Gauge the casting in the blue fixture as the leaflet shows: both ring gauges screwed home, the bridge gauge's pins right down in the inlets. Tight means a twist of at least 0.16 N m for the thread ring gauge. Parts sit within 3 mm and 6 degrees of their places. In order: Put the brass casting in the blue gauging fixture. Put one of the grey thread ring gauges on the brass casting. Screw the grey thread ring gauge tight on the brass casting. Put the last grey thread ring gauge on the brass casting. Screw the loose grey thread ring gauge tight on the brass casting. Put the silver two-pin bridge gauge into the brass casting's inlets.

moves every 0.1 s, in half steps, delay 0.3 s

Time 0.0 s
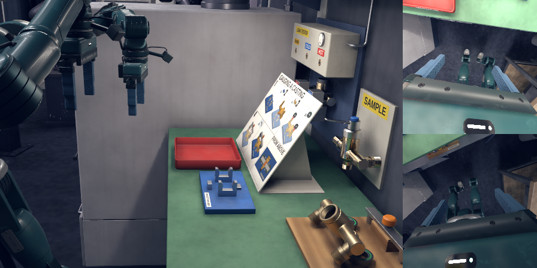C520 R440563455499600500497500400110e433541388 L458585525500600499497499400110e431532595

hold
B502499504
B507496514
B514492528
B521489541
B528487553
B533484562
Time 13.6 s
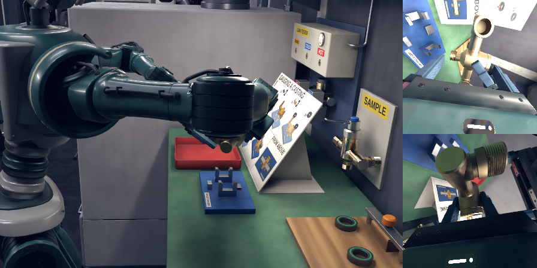C520 R526594503488564576419450530047e509544391 L522592503582550472547413483110e443561587

L515508493
L506504497
hold
hold
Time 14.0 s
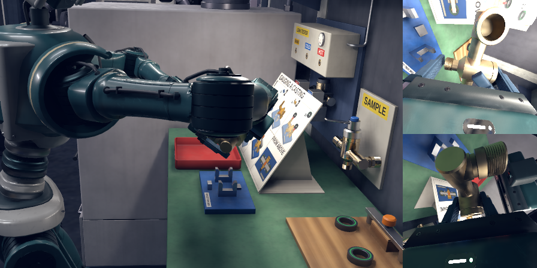C520 R526594503488564576419450530047e509544391 L529596500582550472547413483110e447564581

L500500500500500498460
L500500500500500500460
L498498500500500500460
R500494500 L498500500500500500460
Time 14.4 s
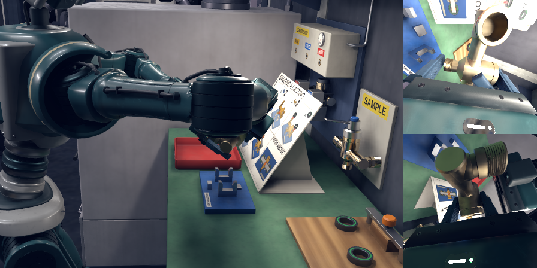C520 R526594503488564576419450530047e509544391 L530597500582550472547413483109e448564581

R500498500500500500515 L498500500500500500490
L498500500500500500490
R498500498500500500500 L500494498500500498490
hold
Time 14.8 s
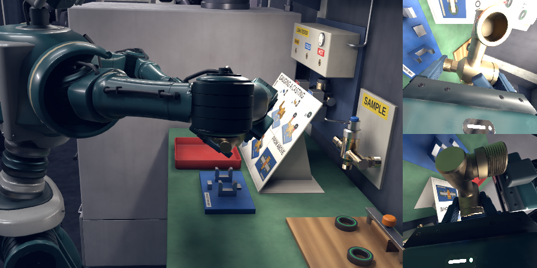C520 R526594503488564576419450530047e509544391 L530597500582550472547413483098e448565581

R499498496
R503486481
R505468461
R506452438498500500500
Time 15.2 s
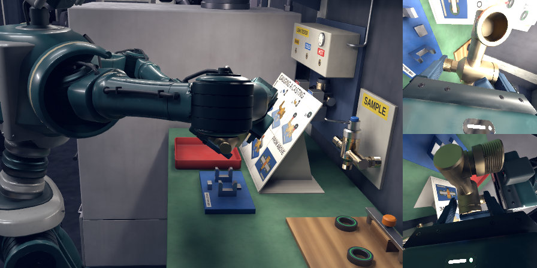C520 R526593503489564576419450530062e509544390 L530597500582550472547413483098e448565581

R507450424494500499506 L498496500502500500500
R508470417484500499500 L497502505501496508500
R506500416473500497500 L495512507503494518500
R506518420467500496500 L493520509502490526500
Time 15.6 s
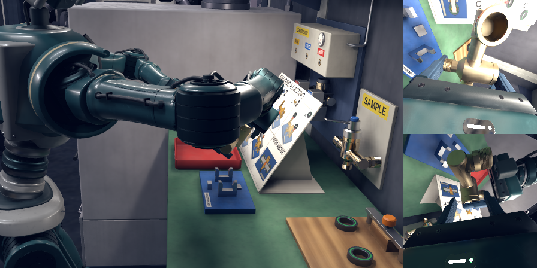C520 R528586493489565575419450531062e504545384 L530597500582550472547413483098e448565581

R506526426465500496500 L492524510503488530500e516466485
R504530428463500496500 L490526512503488532500e517470481
R504530428463500496500 L490526512506488534500
R504528426464500494500 L488524512506488534500
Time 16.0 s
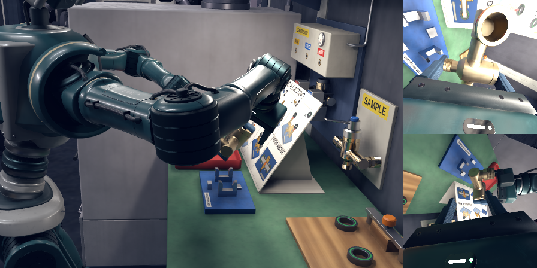C520 R529586476491578562417460539068e497548377 L529601501575562477560422485098e449562579

R504528428464500494500 L488524510503488532500
R504528426463500496500 L488524512504486534500
R504526426463500496500 L488524510506486534500
R504524426464500494500 L488524510505488532500
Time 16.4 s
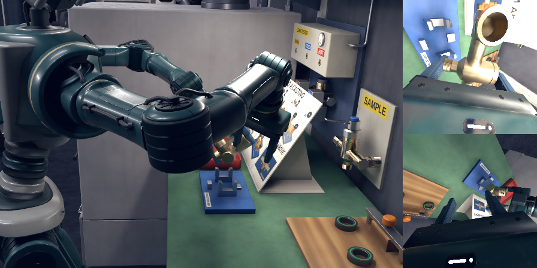C520 R530591462494590542416472547068e495550375 L527607503561578485577437487098e453557575

R504524430466500494500 L486522511503488532500
R504520440471500497500 L486522513504486534500
R502514455477500498500 L488522510504488534500
R502508473486500498500 L487522508506488534500
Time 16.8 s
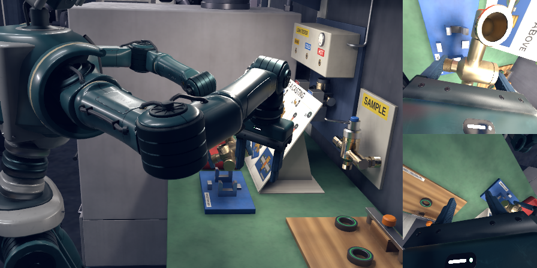C520 R532597444498599514415491553068e493552373 L524614506537592493592462495098e456557569

L487518508505488532500
L487514506505488528500
L489510506502492522500
L494504503
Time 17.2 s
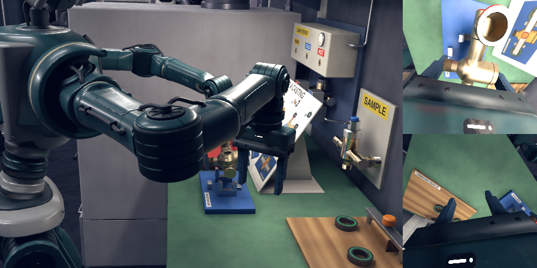C520 R532600436500600501415500553068e492552373 L522619508516599497599484502098e459559562

L498498502500498502500
hold
hold
L502504498500502502500
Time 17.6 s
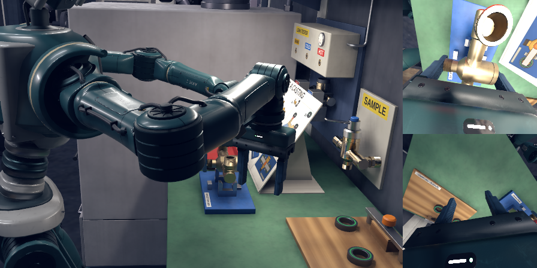C520 R532600436500600500415500553068e492552373 L520623509500600499600500507098e461560556

L501516496
L501526496498500502500
L502526498
L500524498500500500500
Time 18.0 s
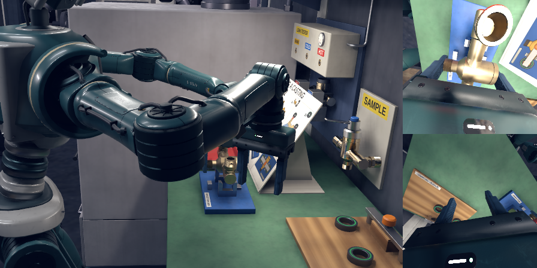C520 R532600436500600500415500553068e492552373 L520624509499600500600501507098e461561555

L498520500
L498516500
L500512500
hold
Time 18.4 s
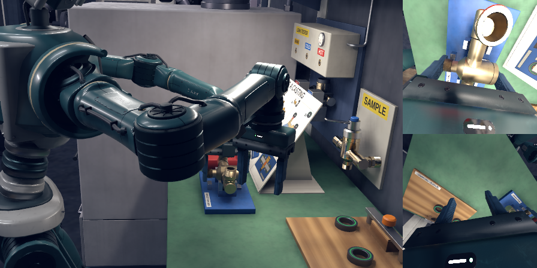C520 R532600436500600500415500553068e492552373 L520630508498600499600502508098e461564553

L500498500
L498498500
hold
hold
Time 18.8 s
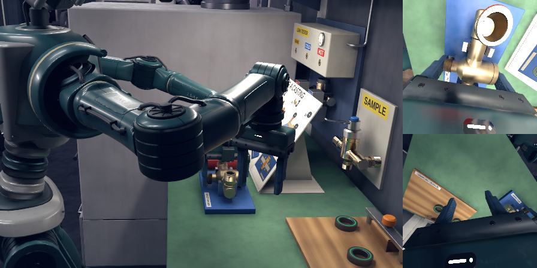C520 R532600436500600500415500553068e492552373 L520633508499600500600501508098e461566553

hold
hold
hold
L498496500
hold
hold
L500496500500500502514
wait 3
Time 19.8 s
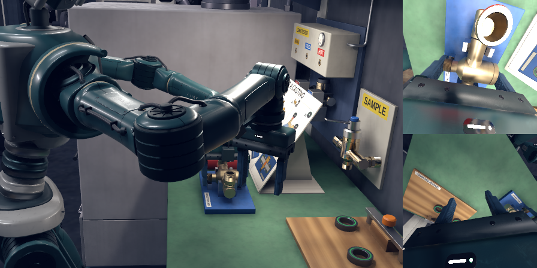C520 R532600436500600500415500553068e492552373 L520633508499600499600501508098e461566553

L500486500
L500460500
L498430502
L493406505
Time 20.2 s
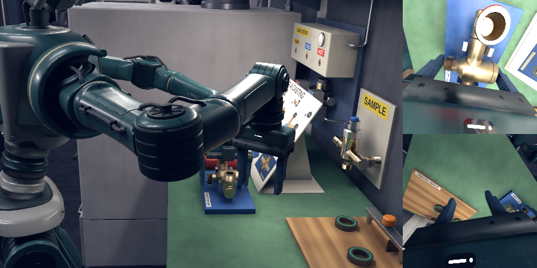C520 R532600436500600500415500553068e492552373 L520633508498600500600502508110e461566552

L477408522
L451436547
L430462567
L421478574
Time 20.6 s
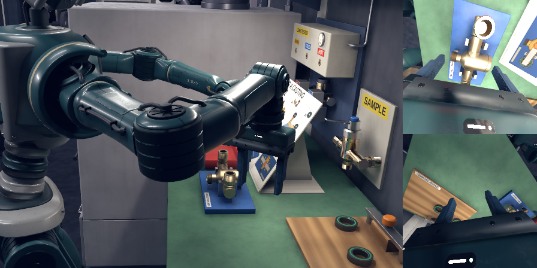C520 R532600436500600500415500553068e492552373 L520619509498600500600502508110e462558555

L420482577
L419484575498500502500
L418484577
L418484577
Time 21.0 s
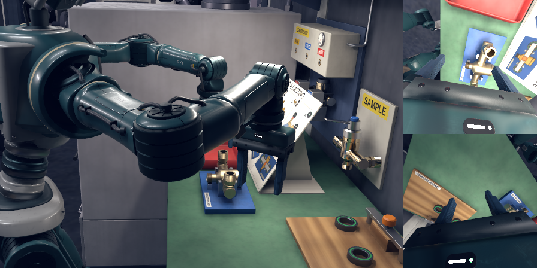C520 R532600436500600500415500553068e492552373 L507608521499600500600501507110e453553574

L418484577
L418484577
L418484579
L418486577
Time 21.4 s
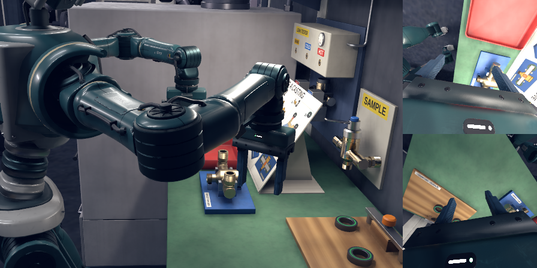C520 R532600436500600500415500553068e492552373 L489604538499600499600501507110e438551592

L427488569
L441488557
L458492540
hold
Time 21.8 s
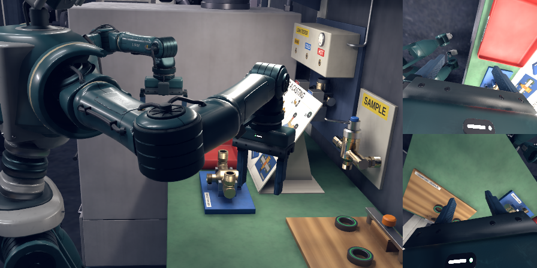C520 R532600436500600500415500553068e492552373 L472601554499600500600501507110e417550605

L497500505
hold
L500500500
hold
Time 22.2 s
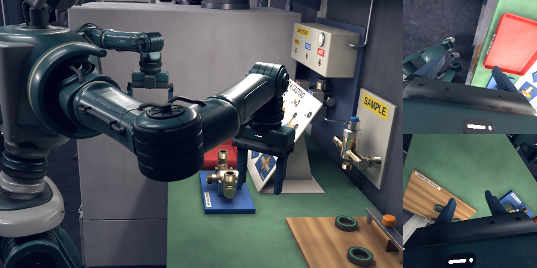C520 R532600436500600500415500553068e492552373 L463599563499600500600501507110e404550609

hold
L502502500
hold
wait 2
B500500504
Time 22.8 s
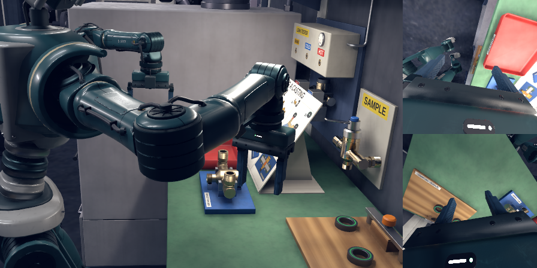C520 R532600436500600500415500553068e492552373 L463599563498600500600502507110e405550609

B500500517
B500500534
B500500550
B500501560
B500501564
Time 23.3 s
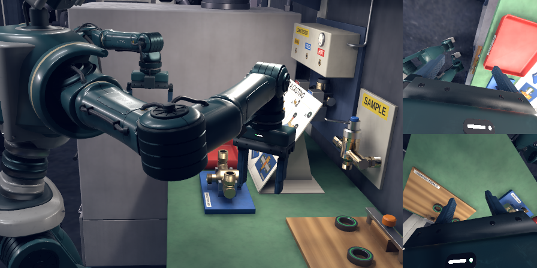C520 R533600439500600500414500551068e494552375 L462599564498600500600502509110e402550609

B500500562
B500500552
B500500539
R500500498 B500500522
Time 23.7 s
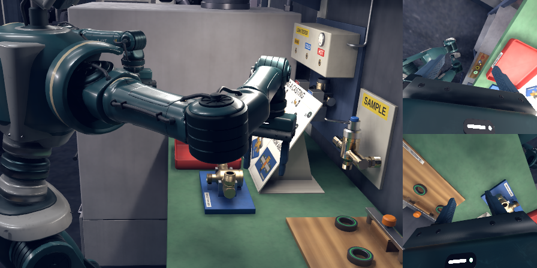C520 R538600461500600500407500536068e510552391 L446599572498600499597502526110e380550607

hold
hold
hold
hold
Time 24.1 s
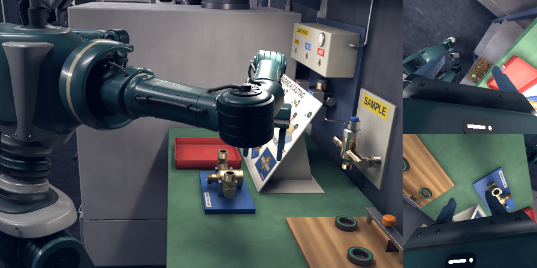C520 R539600477500600500403500525068e520552404 L434599576499600499593502537110e365550603

hold
R500500500500454500500
R504502499500414500500
R519510495500428500500
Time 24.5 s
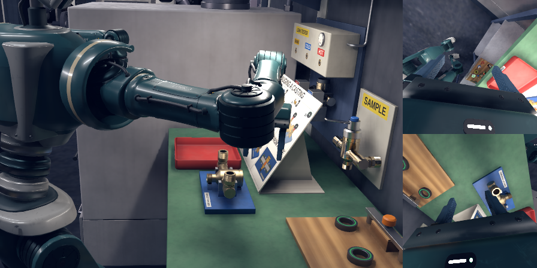C520 R539600477500600500403500525068e520552404 L435599576499600499593502537110e365550603

R540520491500458500500
R560530488500470500500
R573536486500468500500
R579538485500466498500
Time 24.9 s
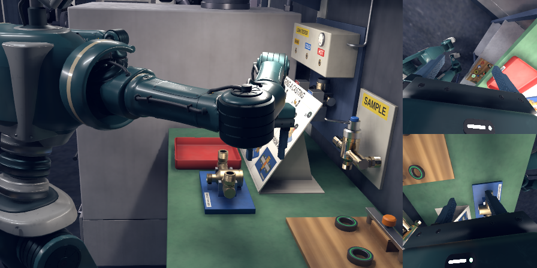C520 R542601476500600500402500479068e520552404 L435599576499600499593502537110e365550603

R579538483500466498500
R579538483498466498500
R579538485498466498500
R579538485500464498500
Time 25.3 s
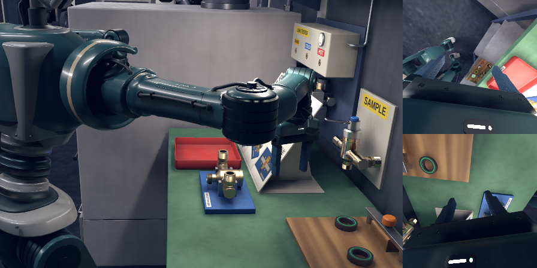C520 R557609473499600500410500457068e522552406 L435599576499600499593502537110e365550603

R579538485500464500500e520490541
R579538485500466500500e524488548
R579536487500466498500
R564532487500472498500
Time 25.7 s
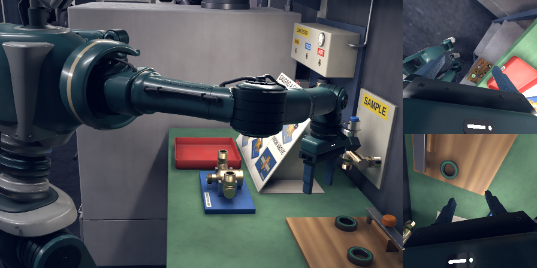C520 R574617470499600500424500435068e525551412 L435599576499600499593502537110e365550603

R550524491500478498500
R527514496500488498500
hold
hold
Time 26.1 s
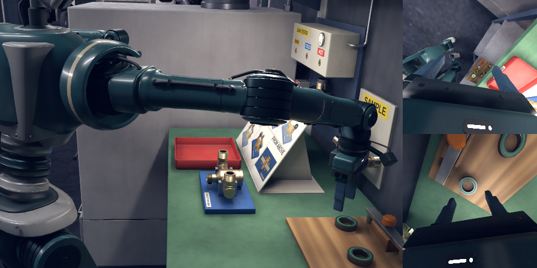C520 R589625467500600500440500420068e530550423 L435599576499600499593502537110e365550603

R500498500500500500500
hold
R500500500
hold
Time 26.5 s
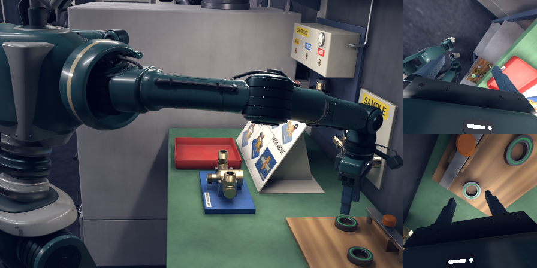C520 R592626467500600500443500417068e531551426 L435599576499600499593502537110e365550603

hold
R500502500
hold
hold
R500500498
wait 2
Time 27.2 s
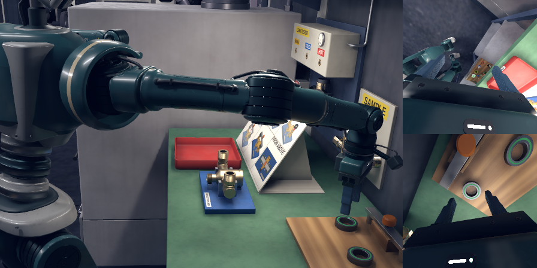C520 R592626467500600500444500417068e532551426 L435599576499600499593502537110e365550603

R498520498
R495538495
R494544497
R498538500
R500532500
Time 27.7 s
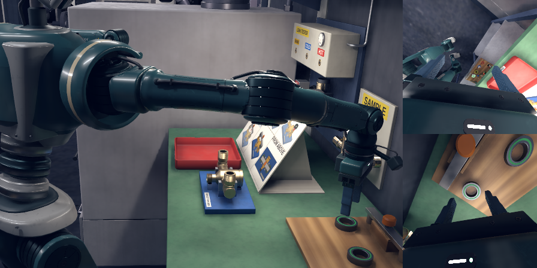C520 R592627466500600500444500417068e532551426 L435599576499600499593502537110e365550603

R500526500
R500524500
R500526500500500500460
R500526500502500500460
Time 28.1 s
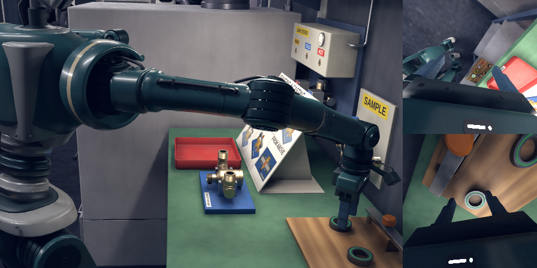C520 R591635466500600500443500418068e532553427 L434599576499600499593502537110e365550603

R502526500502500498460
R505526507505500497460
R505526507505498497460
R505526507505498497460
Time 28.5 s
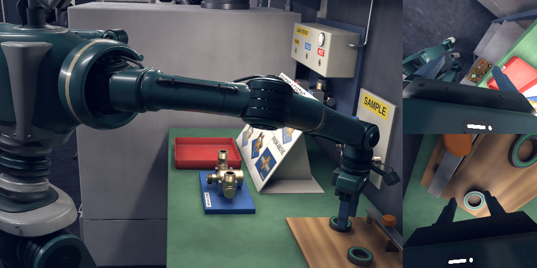C520 R591635465499600498443498418064e532554428 L434599576499600499593501537110e365550603

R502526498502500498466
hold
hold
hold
